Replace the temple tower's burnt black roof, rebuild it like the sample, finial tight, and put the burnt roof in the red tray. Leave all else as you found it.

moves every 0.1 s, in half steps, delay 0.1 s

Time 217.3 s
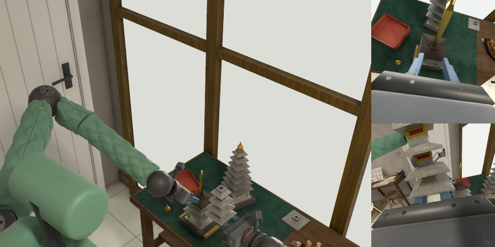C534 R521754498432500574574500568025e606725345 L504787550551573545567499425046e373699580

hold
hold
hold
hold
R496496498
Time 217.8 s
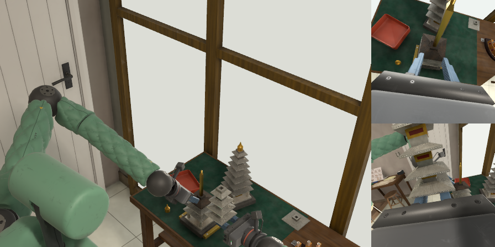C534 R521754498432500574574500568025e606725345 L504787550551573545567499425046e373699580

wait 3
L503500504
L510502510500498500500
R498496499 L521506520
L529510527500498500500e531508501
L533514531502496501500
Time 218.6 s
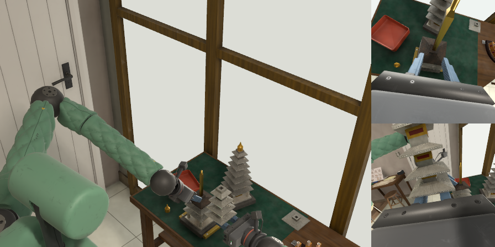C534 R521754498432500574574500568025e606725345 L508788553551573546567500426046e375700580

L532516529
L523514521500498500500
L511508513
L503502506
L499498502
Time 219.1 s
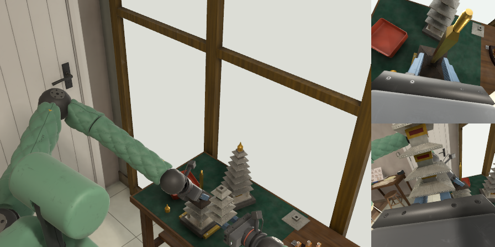C534 R521754498432500574574500568025e606725345 L514792559549573547569500427046e381702581

hold
L496496498500500500469
L498498499
hold
hold
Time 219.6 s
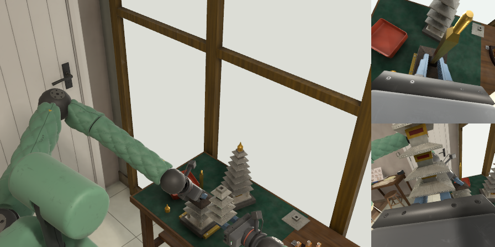C534 R521754498432500574574500568025e606725345 L514792559549573547569500427023e381702581

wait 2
L496488498
L496476498e504486497
L498454499e501468494
L498434499e498460492
L496420498e491456491
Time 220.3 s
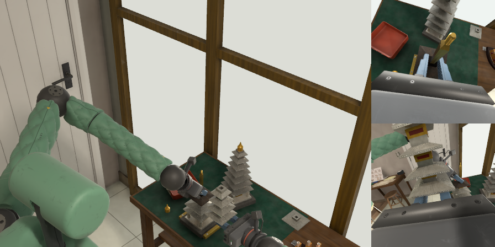C534 R521754498432500574574500568025e606725345 L514786559549573547569500427023e380699580

L496414498e490452488
L498412499e489452487
L498414499e489456487
L498414499e491456486
L496418500
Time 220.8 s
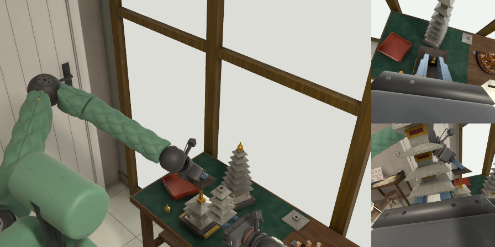C534 R521754498432500574574500568025e606725345 L514765559549573547569500427023e376686577

L496432503
L493452510
L486472535500504500500
L475486559500506500500e456508502
L468502578500506500500e448518504
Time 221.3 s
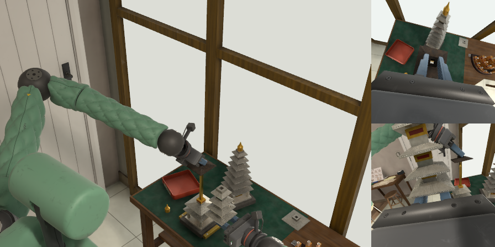C534 R521754498432500574574500568025e606725345 L513753563550573546568500426023e370679574

L465514583501508498500e447528506
L466540577501510498500e456544511
L468564569500512500500e466556513
L468590565500514500500e469564515
L469600563500516500500e475566514
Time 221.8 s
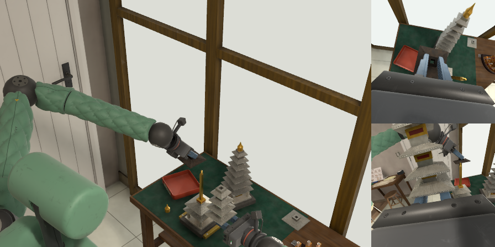C534 R521754498432500574574500568025e606725344 L505766585554573541560500420023e354690577

L466604564500516500500e476566512
L465604565501516498500e481564510
L465604565501516498500e486556509
L465604565500514500500
L470598561500514500500
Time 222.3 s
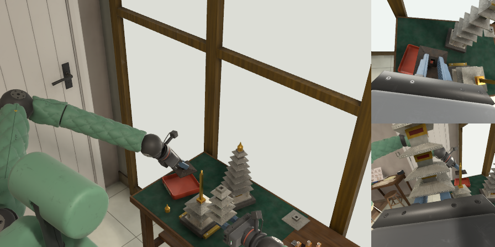C534 R521754498432500574574500568025e606725344 L498791600560573533549500413023e347702578

L473590556500514500500e511542508
L478564541501510498500e517526507
L484538526500506500500
L490516510
hold
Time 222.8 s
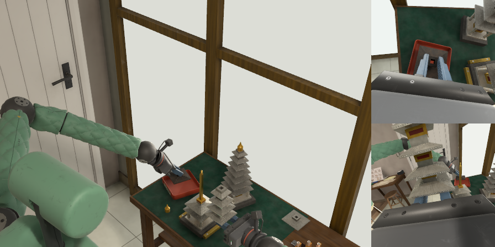C534 R521754498432500574574500568025e606725344 L492809611562573527541500409023e347710579

hold
hold
L511510501
L523526503
L524540501
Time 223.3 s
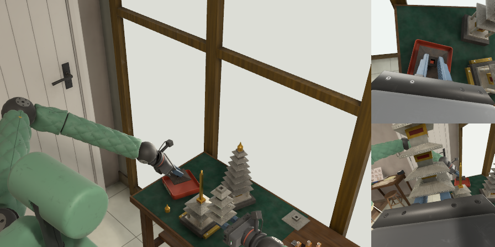C534 R521754498432500574574500568025e606725344 L494811612562573527541500409023e347710580

L511542501
L503544499501500498500
L498542499e518536505
Re504494514 L497534496e520526504
L496518498500500500523
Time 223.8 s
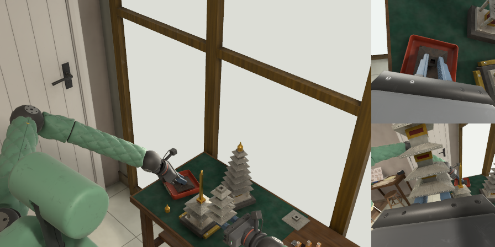C534 R521754498432500574574500568025e606725344 L497822612563573528541500409023e352720581

hold
hold
hold
hold
hold
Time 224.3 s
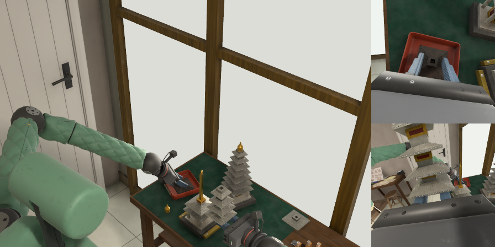C534 R521754498432500574574500568025e606724344 L497824612562573528540500409046e353721581

L498498499
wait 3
L496486498
L496474498
L498454499
L499440497
L505422496e508452498
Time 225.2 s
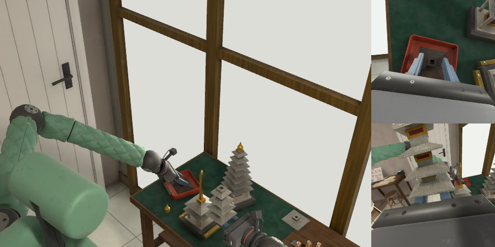C534 R521754498432500574574500568025e606724344 L497820612562573528541500409046e352718581

L508410493500498500500e514440496
L511392492e513430493
L515380490e510422490
L515372490e509422487
L515370490500498500500e510424485
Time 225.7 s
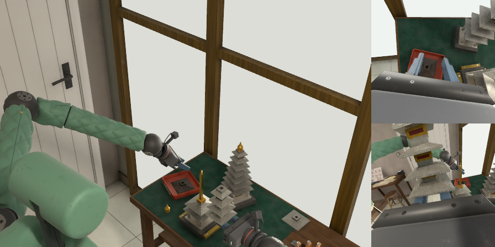C534 R521754498432500574574500568025e606724344 L499795611562573528541500409046e351702579

L515370490e510432485
L516368491e513436484
L516370491500498500500e511440483
L520370488e516444483
L539374478500496500500e537446486
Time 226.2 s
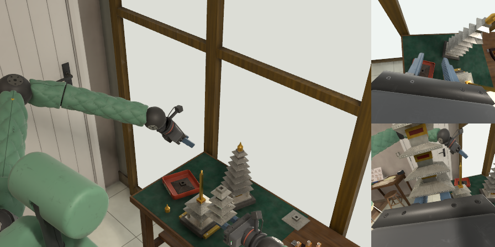C534 R521754498432500574574500568025e606724345 L504762608562573529543500410046e350683574

L561384467500496500500e563446488
L588406454500494500500e593448491
L606430445500492500500e616454491
L613464440500490500500e627468491
L611484441501490498500e631478488
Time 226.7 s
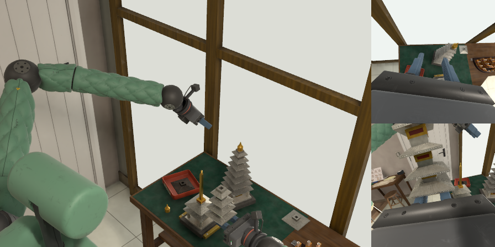C534 R521754498432500574574500568025e606724345 L522737599560573532547500412046e366668570

L609496440501490498500e635486485
L611496441501490498500e636492482
L609496440500490500500e637498477
L611496441500492500500e635502472
L611496441501492498500e633506467
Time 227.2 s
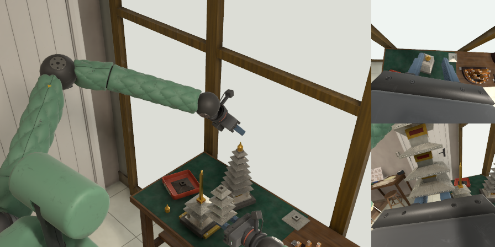C534 R521754498432500574574500568025e606724345 L552735584557573537555500416046e397662564

L608500442501490498500e633514462
L612504439501490498500e638522458
L611514441500490500500e638530453
L604540444501492498500e634542453
L595570449501492498500e629562458
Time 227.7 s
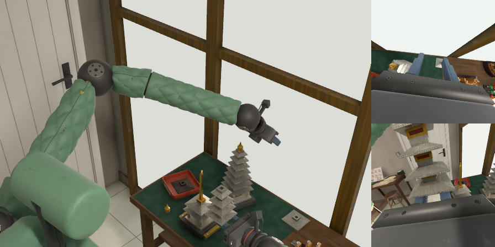C534 R521754498432500574574500568025e606724345 L584738567553573542562500422046e435664551

L570600462e608576471
L549618472500496500500e590584480
L526626485e571586490
L518626487501498498500e563590493
L514624491e556590493
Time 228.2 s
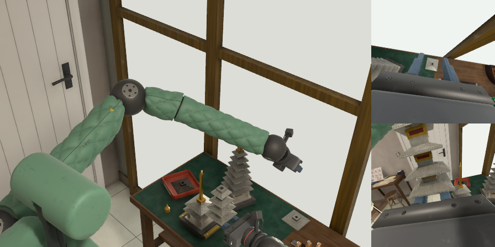C534 R521754498432500574574500568025e606724345 L599763560551574544565500424046e451677547

L514626487e557596492
L513624489500498500500e554596488
L513620489e549604490
L512616490e536626501
L511604492e523638508
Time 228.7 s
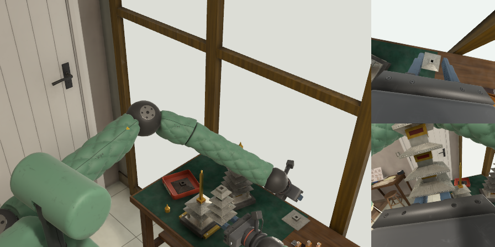C534 R521754498432500574574500568025e606724345 L604796557551573545566500425046e462697545

L506576497501498498500e514626508
L502546496
L499516497
hold
L496496498500500500500
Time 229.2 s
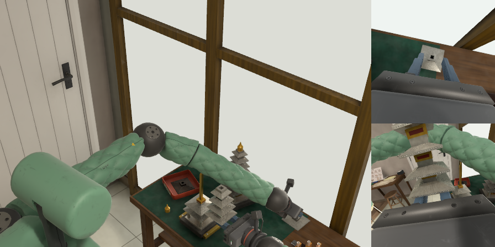C534 R521754498432500574574500568025e606724345 L606814556551573546567500425046e464718548

hold
L497498501
L501502503
L504510505500502500500
L509522509500504500500
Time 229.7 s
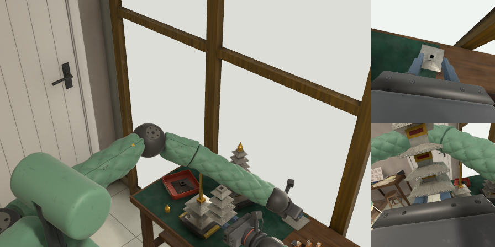C534 R521754498432500574574500568025e606724345 L606814556551573546567500425046e464718547

L511530513500504500500
L513538514500504500500
L511536513
L507524508498502499500e519540481
L503514504e518530483
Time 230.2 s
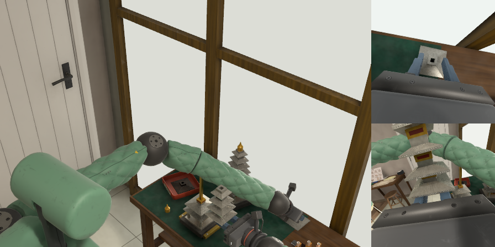C534 R521754498432500574574500568025e606724345 L610823559552573544564500424046e466727546

hold
hold
hold
L496496498500500500460
L496498498500500500460
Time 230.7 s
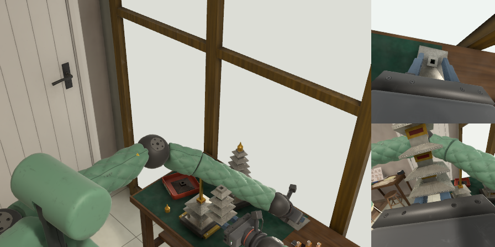C534 R521754498432500574574500568025e606724345 L611825560552573543564500423046e467728545

L498496499500500500460
L497496501500500500473
hold
hold
L496496498
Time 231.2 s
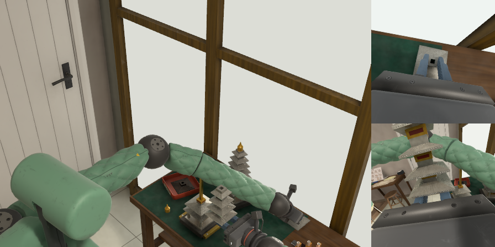C534 R521754498432500574574500568025e606724345 L611825560552574543564500423023e467728545

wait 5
L495494497
hold
hold
hold
L497486501
L496472500
L494454499
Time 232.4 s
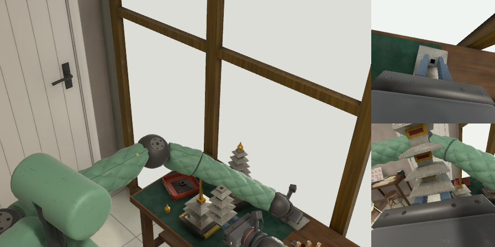C534 R521754498432500574574500568025e606724345 L611824560552574543564500423023e467728545

L488442498e500474500
L470434497
L449430498
L424430498500498500500e449446536
L407420500e437434541
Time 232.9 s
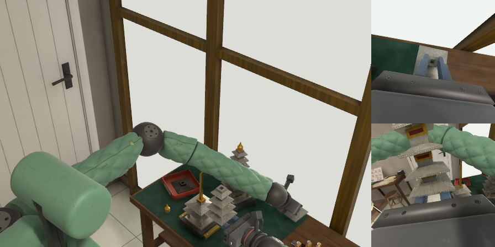C534 R521754498432500574574500568025e606724345 L603809560552573543564500423023e457713553

L397416497500498500500e428430541
L394414498500498500500e425436539
L397416497e426440533
L396412499499498502500e419436529
L397416497499498502500e422440524
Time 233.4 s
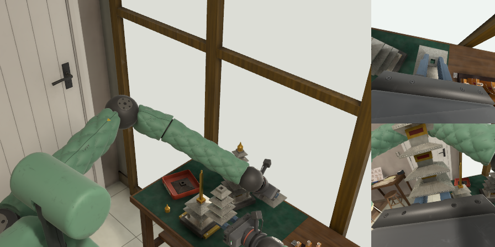C534 R521754498432500574574500568025e606724345 L580790560552573545565500424023e439696562

L394414498500496500500e416440521
L397416497e416442517
L396416499e412446512
L394414498499498502500e409446508
L394416498e406450507
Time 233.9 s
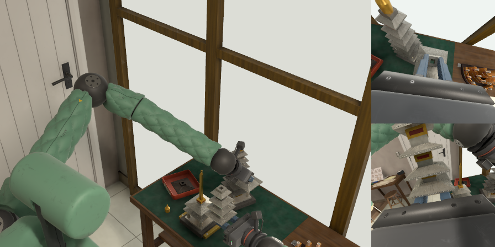C534 R521754498432500574574500568025e606724345 L555770559551573545567500425023e415678567

L403424498500498500500e415456502
L410438500500498500500e420468501
L417460499e431482502
L417478499e434492505
L417492499500498500500e434500508
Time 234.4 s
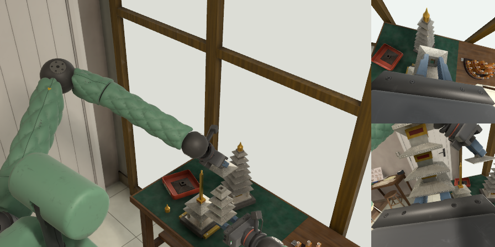C534 R521754498432500574574500568025e606724345 L531753559550573546568500426023e390667568

L421498499e440504507
L437500498
L460498499
L482496500
L494498499
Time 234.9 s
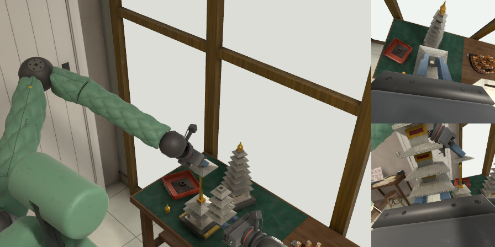C534 R521754498432500574574500568025e606724345 L515752559550573546568500427023e375666569

hold
hold
L496500498
L495504497
L495508497
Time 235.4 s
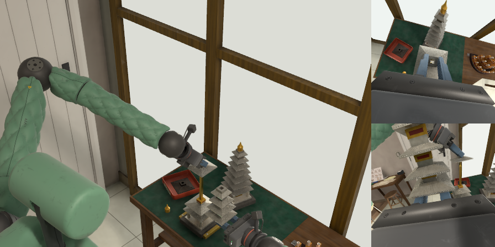C534 R521754498432500574574500568025e606724345 L514753559550573546568500427023e374666569

L496508498
L498514499
L498520499
L496528498e521518507
L496534498
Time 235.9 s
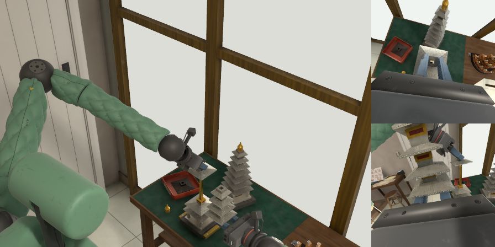C534 R521754498432500574574500568025e606724345 L514758559550573546568500427023e376670571

L496548498
L496558500
L496570500e529548518
L495576497e532550517
L496576498e532554517
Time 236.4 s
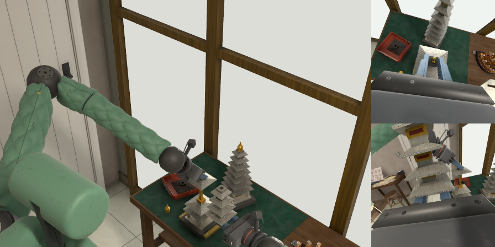C534 R521754498432500574574500568025e606724345 L514770559550573546568500427023e379677574

L496576498e532558517
L496568498e528554515
L496556498e523546512
L495540497
L495524497500500500523
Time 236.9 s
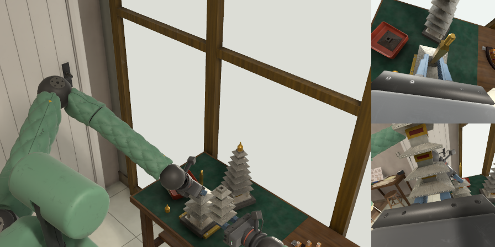C534 R521754498432500574574500568025e606724345 L514789559550573546568500427023e384689577

L495508497
hold
L497496501
hold
hold
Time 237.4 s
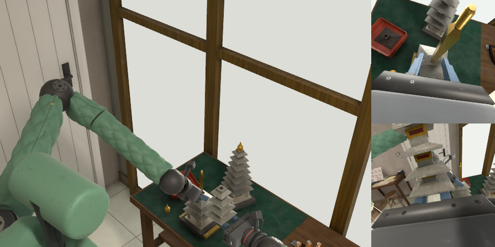C534 R521754498432500574574500568025e606724345 L514792558550573546568500427046e385692578

hold
hold
L490494493
R496496500 L482488483
R494496511 L466480471e490490497
R491496525 L454476467499496502500
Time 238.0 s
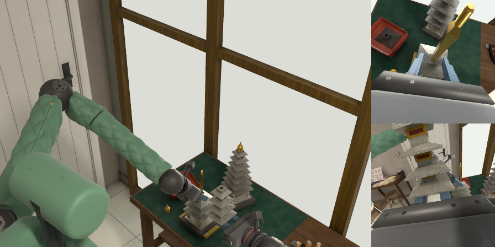C534 R521754498432500574574500568025e606724345 L513792557550573546568500427046e384691578

R486496552 L445478480492486507500
R482498572 L440486502483476516500e483474493
R480500589 L435498533469462524500e481474492
R479498595 L431504554460448529500e478480495
R478498597 L426512563451440528500
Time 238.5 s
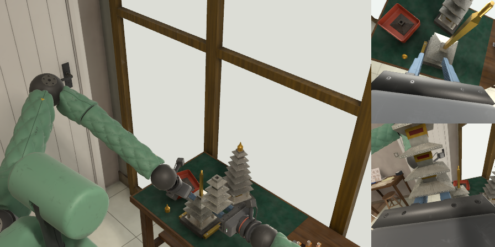C534 R518754513432500573573500568025e611725363 L499788556534583544579500439046e377685576

R476496596 L427520561447438524500
R476498596 L434546556448442517500
R477496594 L444572545455450512500e479570518
R479496595 L460592533467464507500e495574518
R479496595 L474594520478476502500e500572516
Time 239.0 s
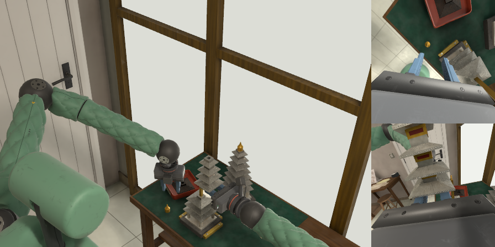C534 R513755540432500573573500568025e612730395 L482801572500600509599501489046e366696579

R480498589 L486572509488488501500e510556512
R482496581 L491544504494492499500
R485496558 L496516500
R490496536 L496504500
R494496515
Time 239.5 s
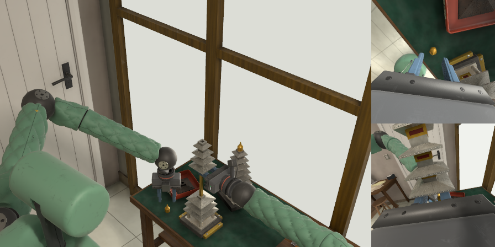C534 R509755560432500573573500568025e609732412 L479815574500600500600500499046e365703581

hold
hold
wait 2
L498498499
R498498499
hold
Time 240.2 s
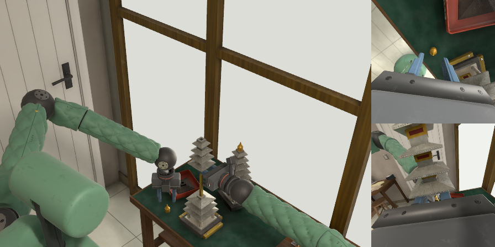C534 R509755562432500574574500568025e609733414 L479815574500600500600500499046e365703581

hold
hold
R496500498 L498504499
R496504498 L498514499
R496506498 L499530497
R496508498 L499542497
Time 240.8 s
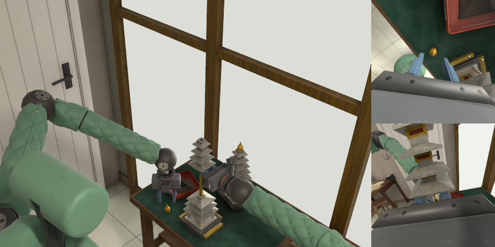C534 R509756562432500574574500568025e609733414 L479816574500600500600500498046e366704581

R496512498 L499548497e524534506
R496520498 L499544497e522532505
R496528498 L499532497e520528504
R496536498 L499520497500500500460e519524503
R496542498 L500508500500500500460e517516502
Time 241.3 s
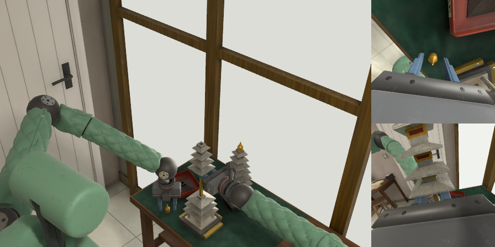C534 R509761562432500574574500568025e609737414 L479827574500600500600500499046e369710582

R496550498 L498500499500500500460e515510501
R498556499 L498498499500500500466
R498562499 L498496499
R498562499
R496560498
